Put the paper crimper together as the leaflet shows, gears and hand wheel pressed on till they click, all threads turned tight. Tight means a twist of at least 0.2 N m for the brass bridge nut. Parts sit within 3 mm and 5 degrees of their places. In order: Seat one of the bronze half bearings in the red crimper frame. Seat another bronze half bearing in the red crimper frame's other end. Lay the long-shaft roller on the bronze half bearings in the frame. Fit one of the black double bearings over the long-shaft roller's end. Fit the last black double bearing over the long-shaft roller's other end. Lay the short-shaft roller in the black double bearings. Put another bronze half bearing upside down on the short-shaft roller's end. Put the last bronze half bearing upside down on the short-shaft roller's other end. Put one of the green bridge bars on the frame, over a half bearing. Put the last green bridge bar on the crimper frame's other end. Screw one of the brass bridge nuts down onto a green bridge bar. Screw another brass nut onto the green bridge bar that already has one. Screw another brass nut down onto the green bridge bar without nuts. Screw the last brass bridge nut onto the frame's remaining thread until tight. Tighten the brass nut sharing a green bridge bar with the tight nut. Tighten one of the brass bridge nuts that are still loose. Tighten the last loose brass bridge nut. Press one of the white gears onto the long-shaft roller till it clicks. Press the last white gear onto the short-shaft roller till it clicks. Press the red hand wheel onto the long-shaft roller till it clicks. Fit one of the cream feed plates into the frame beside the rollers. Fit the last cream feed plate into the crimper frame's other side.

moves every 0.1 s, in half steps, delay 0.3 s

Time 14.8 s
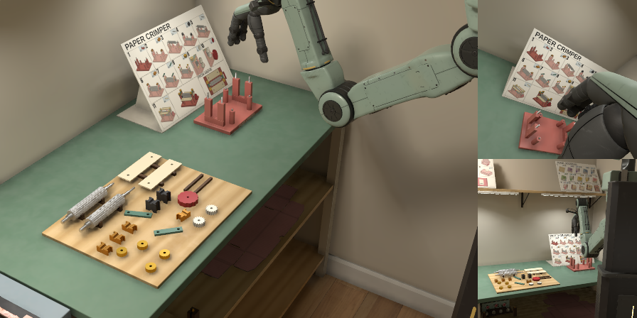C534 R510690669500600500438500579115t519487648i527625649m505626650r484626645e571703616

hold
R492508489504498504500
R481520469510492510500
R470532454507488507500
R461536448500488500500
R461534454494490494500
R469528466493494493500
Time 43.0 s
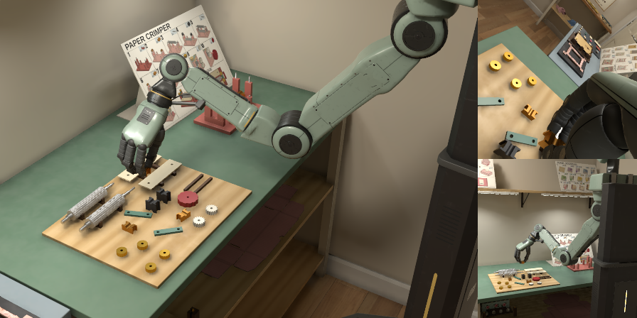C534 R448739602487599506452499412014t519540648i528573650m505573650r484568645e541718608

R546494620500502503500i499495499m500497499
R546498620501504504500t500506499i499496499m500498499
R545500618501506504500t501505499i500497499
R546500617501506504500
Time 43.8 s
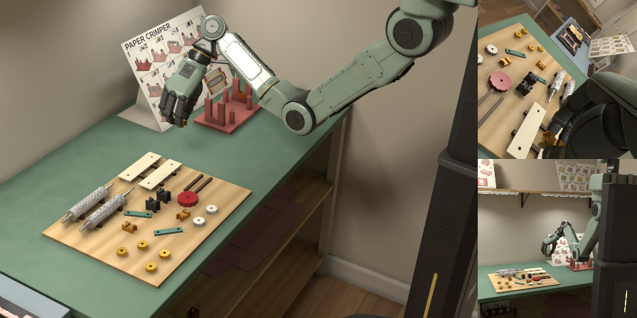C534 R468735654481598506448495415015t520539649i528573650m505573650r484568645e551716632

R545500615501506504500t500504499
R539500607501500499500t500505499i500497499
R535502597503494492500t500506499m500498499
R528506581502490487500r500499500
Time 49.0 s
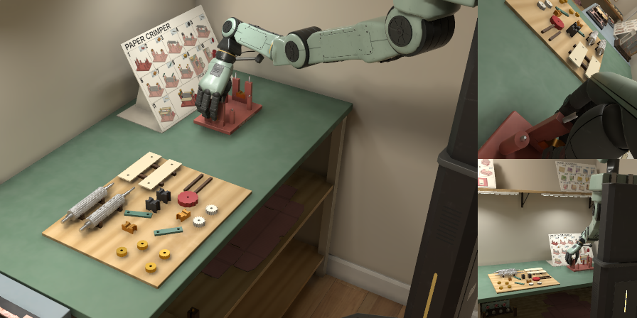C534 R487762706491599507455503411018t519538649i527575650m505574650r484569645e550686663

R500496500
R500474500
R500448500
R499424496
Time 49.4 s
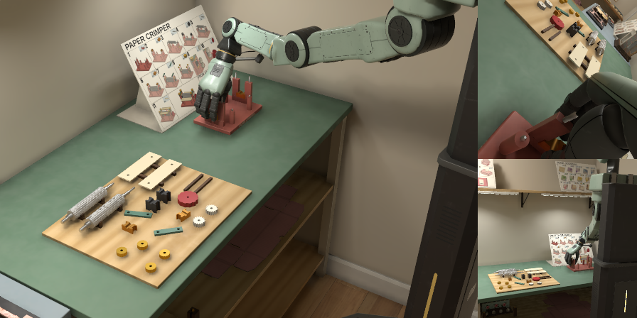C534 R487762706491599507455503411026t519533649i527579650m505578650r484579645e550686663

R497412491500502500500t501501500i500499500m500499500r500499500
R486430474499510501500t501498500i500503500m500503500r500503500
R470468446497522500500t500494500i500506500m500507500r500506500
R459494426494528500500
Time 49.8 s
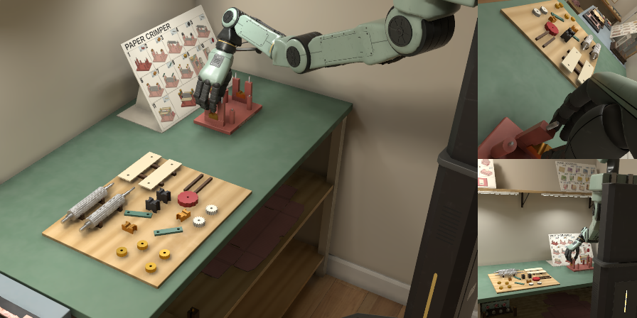C534 R487752705491599508455503411026t519533649i527579650m505578650r484579645e551690661

R451504411493532501500i500504500
R445512400493538501500
R443514391493540501500
R441514390494540503500
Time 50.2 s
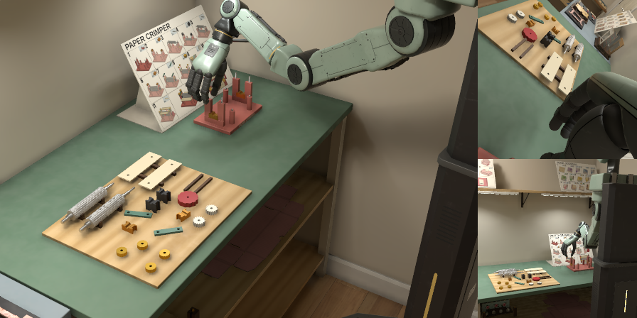C534 R480742693491599507441501419037t519528649i527584650m505585650r484585645e552704649

R441514393493540504500
R441514393493542504500
R441514393494542506500
R443514391494540506500
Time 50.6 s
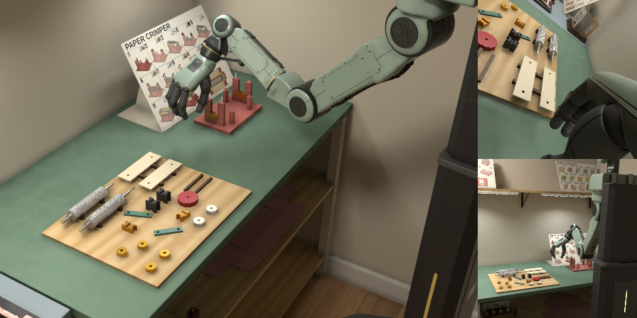C534 R469745673493600506421498438039t519528649i527585650m505585650r484585645e553715636

R443514391494540506500
R443514391496540507500
R443514391496540507500
R444514393498540507500
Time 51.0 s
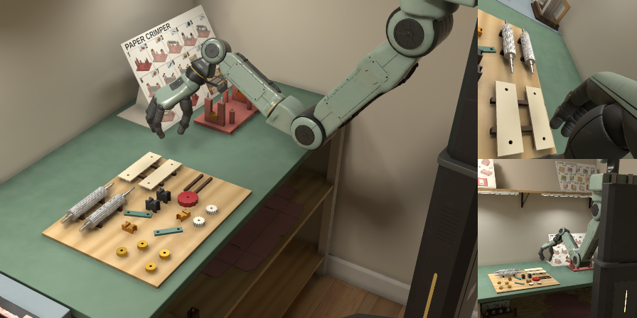C534 R456748649492600504406493466039t519528649i527585650m505585650r484585645e555724619

R441512393498542507500
R441514390498542507500
R443514391498540507500
R443514391500540508500
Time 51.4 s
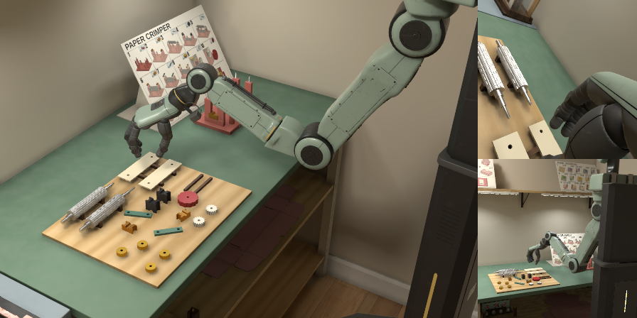C534 R441751622488599504401488501039t519527649i527585650m505585650r484585645e555729600

R445512400500538508500
R452510410500532506500
R463508430501526504500
R473506451501518504500
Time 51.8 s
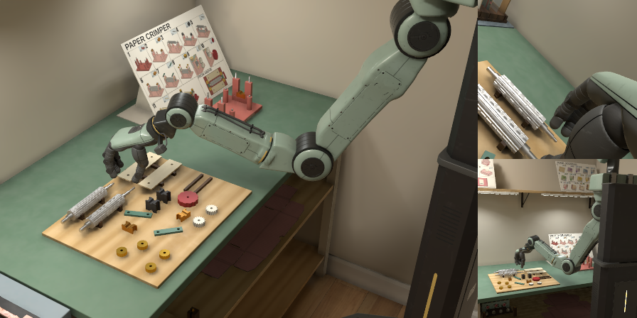C534 R429754598485599507407484532039t519527649i527585650m505585650r484585645e548726587

R486502474500510503500
R497500491
R500500500
hold
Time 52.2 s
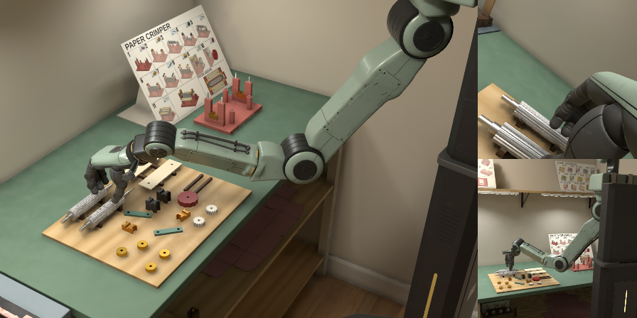C534 R421756585484598510414481548039t519527649i527585650m505585650r484585645e543722581

hold
hold
R499528496
R496554493t500504500i500497500m500498500r500498500
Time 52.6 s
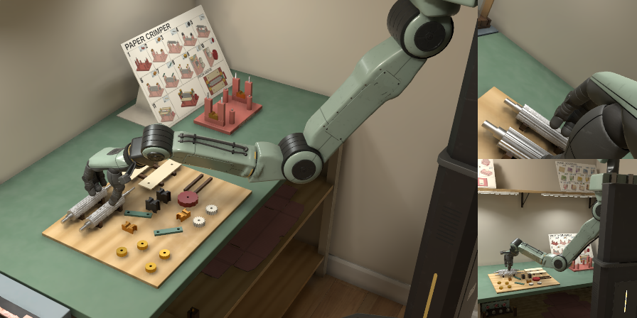C534 R421755584483598510415481549039t519527649i527585650m505585650r484585645e542721580

R497558494t500507500i500494500m500494500r500495500
R499544496
R500524497t500506500i500494500m500494500r500495500
R500506500t501500500i500495500m500494500r500495500
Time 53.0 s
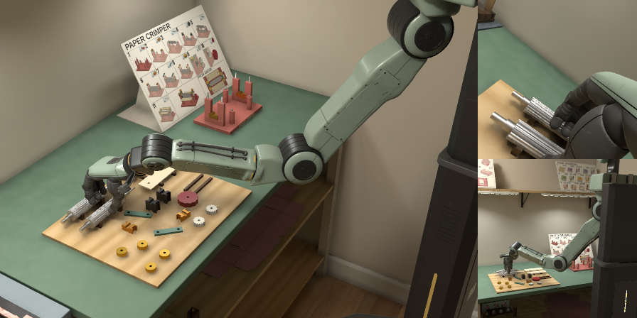C534 R420764583484598510415481549033t519531649i527582650m505583650r484583645e542721579

Rt502513497i500492498m501497499r500494500
Rt503526491i500486495m501494497
Rt503530489i499485494m501494496r500496499
Rt502526491i499487495m500494497r500495498
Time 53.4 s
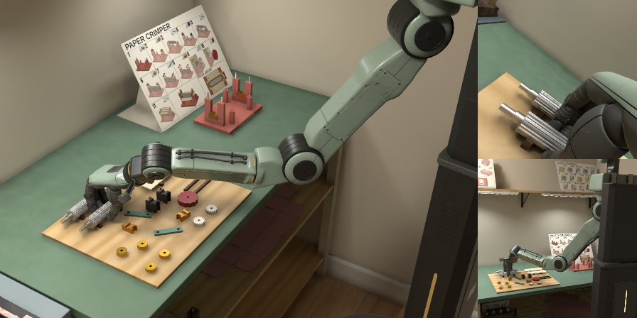C534 R420767583483598510415481549025t519533649i527578651m505578651r484578646e543721579

Ri499484495m500492497
Rt502527491i500483495m500491497
R501494501r500495499
R504472504
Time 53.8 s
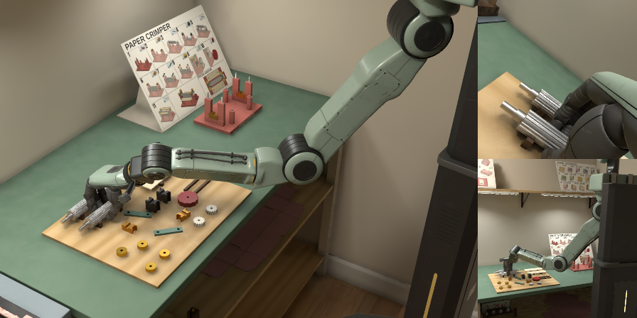C534 R420768583483598510415481549023t520536648i527578650m505579649r484578646e543722579

R508450511
R523446541t501525492i499484496m500493498
R541456574
R551466596t500524492i499485496
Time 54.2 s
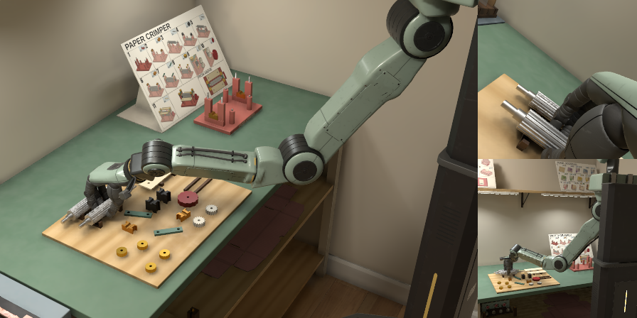C534 R421762584483598510415481549023t521536648i527578650m505578649r484577646e543722580

R553472601t500522493i500486496m501494498
R555474603t499520494i500487496m501495498
R556474601t499519494i500488496r501497499
R558474603t499518495i500489497m500496499
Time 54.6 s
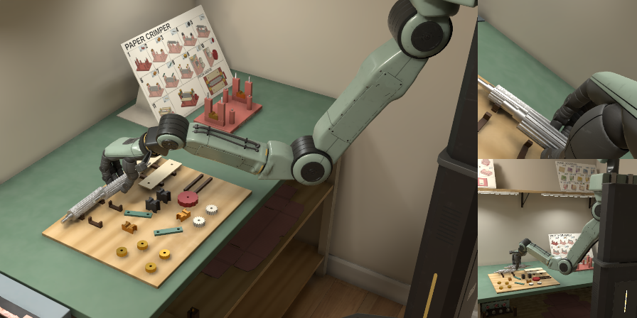C534 R431755603483598509415481549023t520536649i527578650m505577650r483576645e552728588

R558474603t499517495
R555474603501500499500r500498499
R553474601
R556474601t498517495i500490497
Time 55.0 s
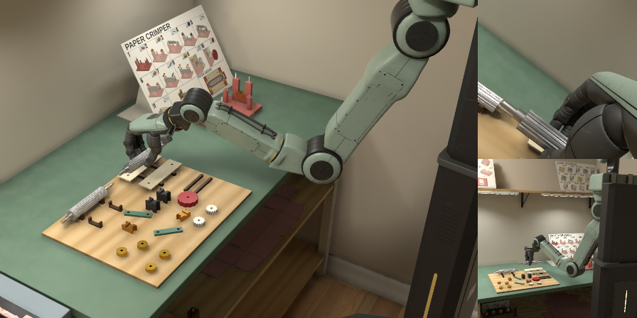C534 R444749626483598509415480549024t520535649i527578650m505578650r484576645e560732596

R556474601
R556474601t498516495
R556474601
R555474600
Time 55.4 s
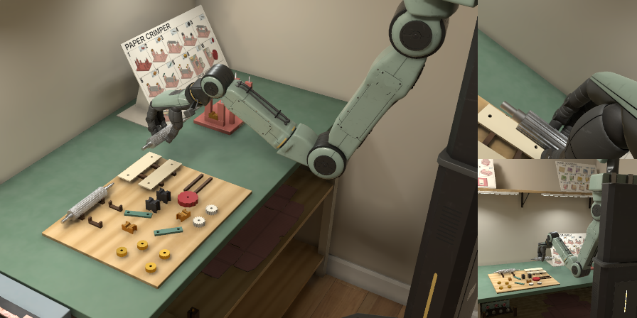C534 R456744648483598510415481548024t520535649i527578650m505578650r484577645e565733604

R555474600t499518495
R556472601501500499500t500519494
R556472601t500520494i500490497
R556474601
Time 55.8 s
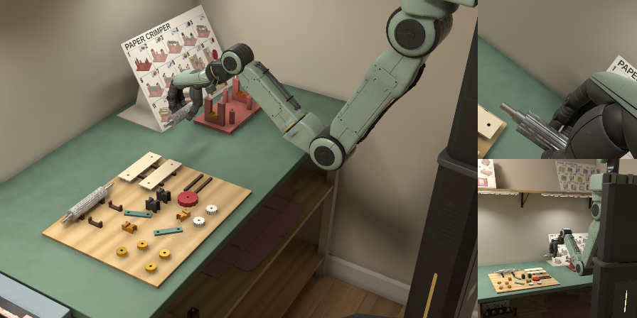C534 R468739671483598510415481548024t519535649i527577650m505578650r484577645e567732613

R556476601m500495498
R556482601i499489497
R556494601
R553516599
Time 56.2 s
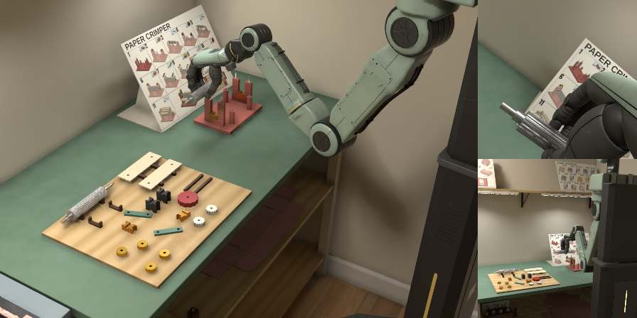C534 R481733694484598510414481548024t519535649i528577650m505578650r484577645e568728624

R548540587
R538558569
R527566549
R515558527
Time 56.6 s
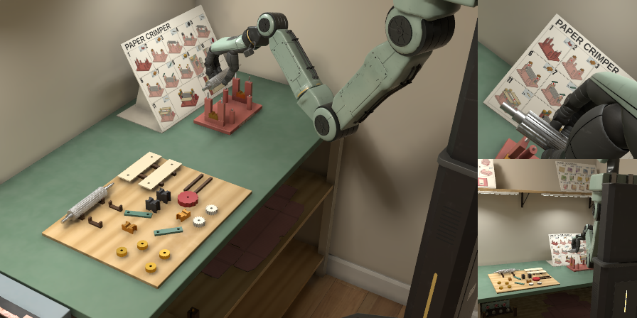C534 R492737715484598509414481548024t519535648i527577650m505578650r484577645e572724635

R507542510
R503522500
R501506499503500500500
hold
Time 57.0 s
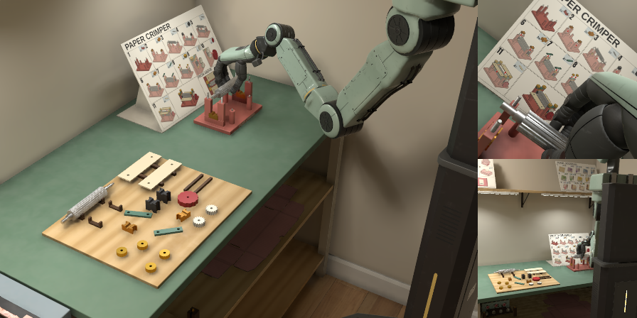C534 R496749723484598510414481548024t519535648i527577650m505578650r484577645e575725636

hold
R499514499
R499532499
R499540499
